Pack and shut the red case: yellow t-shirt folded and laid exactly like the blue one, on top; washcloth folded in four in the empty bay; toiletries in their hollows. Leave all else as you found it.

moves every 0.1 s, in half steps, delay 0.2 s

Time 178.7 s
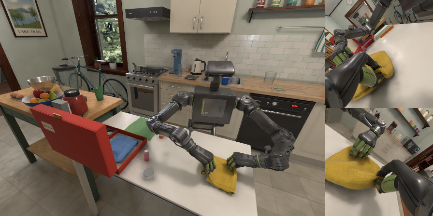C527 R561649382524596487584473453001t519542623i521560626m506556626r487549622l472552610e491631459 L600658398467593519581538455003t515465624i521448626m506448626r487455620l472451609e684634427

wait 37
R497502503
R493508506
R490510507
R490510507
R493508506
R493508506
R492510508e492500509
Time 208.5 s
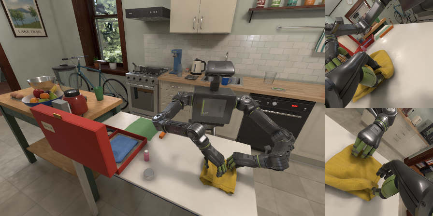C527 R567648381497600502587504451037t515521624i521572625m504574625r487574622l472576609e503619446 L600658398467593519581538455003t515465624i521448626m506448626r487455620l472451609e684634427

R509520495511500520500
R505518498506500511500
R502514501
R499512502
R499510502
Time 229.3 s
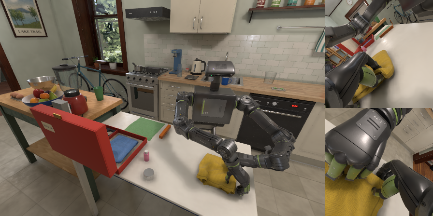C527 R590662370483598510586519452038t515520624i521573625m504574625r487573622l472573609e533617435 L600658398467593519581538455003t515465624i521448626m506448626r487455620l472451609e684635427

R493502506503500508500t500503500i500496500m500496500r500495500l500495500
R493502506505500509500t500504500i500496500m500496500r500495500l500495500
R493502506505500509500i500496500m500496500r500495500l500495500
R493504506505500509500t500504500i500496500m500496500r500495500l500495500
R493504506506500511500t500504500i500497500m500496500r500495500l500495500
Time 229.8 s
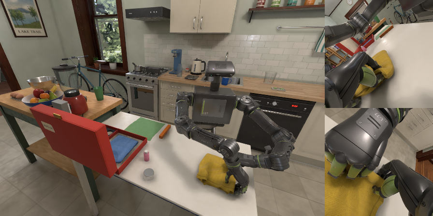C527 R589662371477596513584526453026t515525624i521565625m504567625r487565622l472565609e535616435 L600658397467593519581538455003t515465624i521448626m506448626r487455620l472451609e684635427

R493504506507500514500t500504500i500497500m500496500r500495500l501495500e528482495
R493504506510500517500t500504501i500498501m500496501r500495500l501495500e539474495
R493504506510500517500t500504500i500498501m500496501r500494500l500495500e547478497 Le503494499
R494506504508500517500t499505500i500498501m500496501r500494500l500495500
R493506506507500514500t499507499i500497500m500496500r500494500l500495500
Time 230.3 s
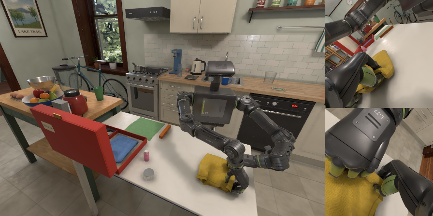C527 R588662372468593518581537455015t516529624i521559625m504561625r487558622l473558609e541611434 L600658397467593519581538455003t515465624i521448626m506448626r487455620l472451609e684635427

R491506505i500497500m500495500r500494500l500495500
R491506505t500507499i500497500m500495500r500495500l500496500
Rt500503499i500497500m500495500
Rt500503499i500499501m500495500
Ri500502500m500494499
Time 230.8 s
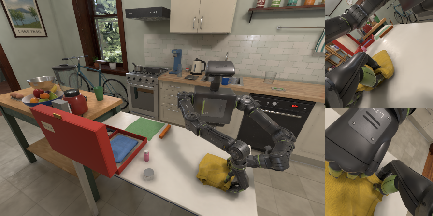C527 R587662372459589522577546457007t515531625i521553625m504553626r487548622l472550609e548609434 L600658397467593519581538455003t515465624i521448626m506448626r487455620l472451609e684634427

R497504503502500501500t500507499i500501500m500499499
Rt502524493i500492497m500495497
Rt504540483i499483493m501491495
Rt506548473i498477489m501487493
Rt506548473i498477488
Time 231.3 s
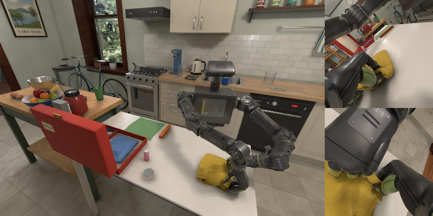C527 R586662372459588523577547457004t516532625i521552625m504551626r487547622l472549609e548609434 L600658397467593519581538455003t515465624i521448626m506448626r487455620l472451609e684634427

hold
Rm498486493
Ri498477488
R498500504t506548472m499485492 L499496502498500499500
R499490502499500497500i498476487m501485492 L501490503497500497500
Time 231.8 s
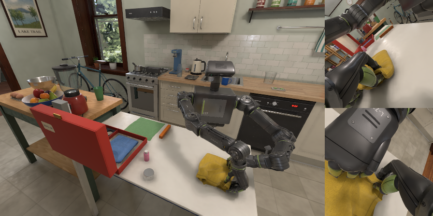C527 R586662372459588523577547457003t516533625i521551625m505552626r487547622l472549609e548609434 L600658398467593519581538455003t515465624i521448626m506448626r487455620l472451609e684634427

R500482500496500494500i498475487 L501482503
R497476501496500494500 L500478504497500497500
R496474505496500494500 L496476505498500495500
R494472508496500494500 L493474506498500495500
R490472507498500495500e476484500 L493474506497500497500e495492496
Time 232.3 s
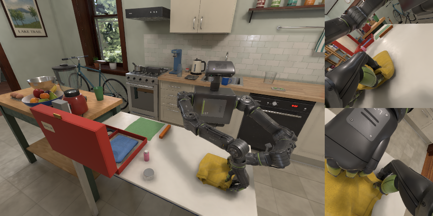C527 R587659372462590521579543456003t516534625i521552626m505551626r487547622l472549609e546609434 L601655398470594517582535454003t515465624i521448626m506448626r487455620l472451609e685632427

R490472507498500495500 L493472506497500497500e498484495
R490472507496500494500 L490472507498498495500
R490472509496500494500 L490472509498498495500
R488470508498500495500 L488470508497500497500
R487470510498500495500 L488470508497500497500
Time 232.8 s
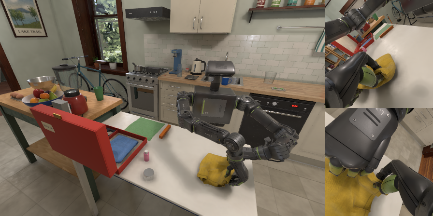C527 R585652373467593518581538455003t516534625i521552626m505551626r487547622l472549609e538605434 L599648399474595515583530454003t515465624i521448626m506448626r487455620l472451609e684628425

R487470510496500494500 L487470510497500497500
R484470511496500494500 L486472511498500495500
R483470510498500495500 L484472511498500495500
R482472512498500495500 L484472511497500497500
R484472512498500495500 L484472511497500497500
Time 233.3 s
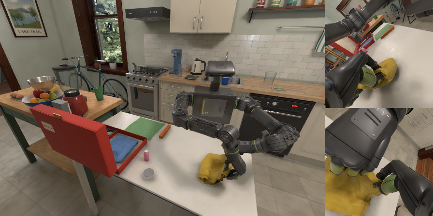C527 R582645375472595515583532454003t516534625i521552626m505552626r487547622l472549609e530603435 L596641400478597513584526453003t515465624i521448626m506448626r487455620l472451609e682623423

R482474512498500495500 L482474512497500497500
R482474512496500494500 L481474514498500495500
R479474513496500494500 L481474514498500495500
R478476515498500495500 L480476515497500497500
R478476515498500495500 L478478515497500497500
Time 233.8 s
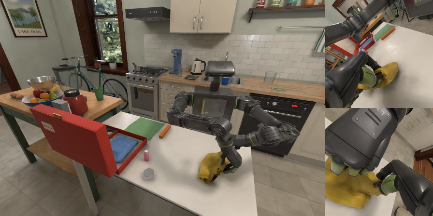C527 R577638377477597513584526453003t516534625i521552626m505552626r487547622l472549609e522602437 L592634403482598511585521452003t515466624i521448626m506448626r487455620l472451609e678619421

R478476515496500494500 L478478515497500497500
R477476514e473492512 L478478515497500497500
R476478516497500497500e472492514 L478478516498500495500e483476495
R478478516496500494500e470494513 L478478515498498495500
R476480516496500494500 L477478514497498497500
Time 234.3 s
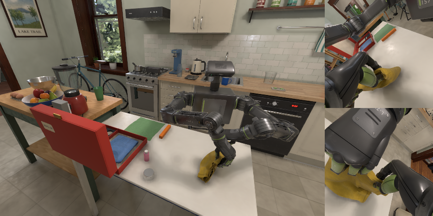C527 R572632380482598510585521452003t516534625i521552626m505552626r487547622l472549609e514601440 L586629406485599508586517451003t515466624i521448626m506448626r487455620l472451609e673615419

R476478516498500495500 L476478516497500497500
R477478514498500495500 L478478516497500497500
R478478515496500494500 L478478516497500497500
R478478516496500494500m501484491 L478478516497500497500
R478478516498500495500 L478478516498500495500
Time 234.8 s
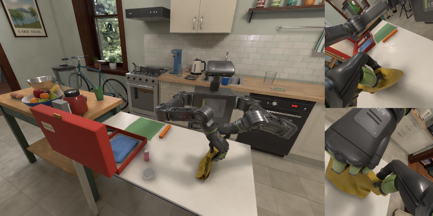C527 R565627384487599507586514451003t516534625i521553626m505552626r487547622l472549609e506600444 L580624410489599506587512452003t515466624i521448626m506448626r487455620l472451609e668609417

R478478515498500495500 L478478515498500495500
R478476515498500495500 L480476515497500497500
R478474515498500495500 L481476514497500497500
R481474514496500494500 L481474514497500497500
R484478511 L484476512497500497500
